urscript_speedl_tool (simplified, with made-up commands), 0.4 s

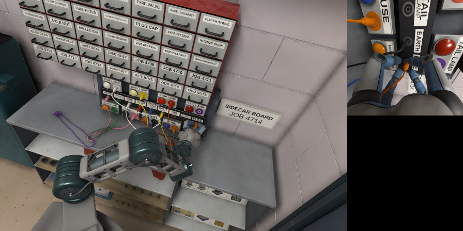R 225 807 747, 35 21 91, 70 -71 -11, 34, tips 0 -27 157, 22 0 157, 0 26 157, -22 0 158. Base. Camera 1644, 10 70 71, 99 -14 0

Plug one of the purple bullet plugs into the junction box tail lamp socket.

speedl(in_tool([-0.014, -0.005, -0.167, 0.06, -0.07, -0.01]), a=5)
rq_move(202)
set_thumb([0.000, 0.000, 0.000])
set_index([0.000, 0.000, 0.000])
set_middle([0.000, 0.000, 0.000])
set_ring([0.000, 0.000, 0.000])
set_base([0.000, 0.000, 0.000])
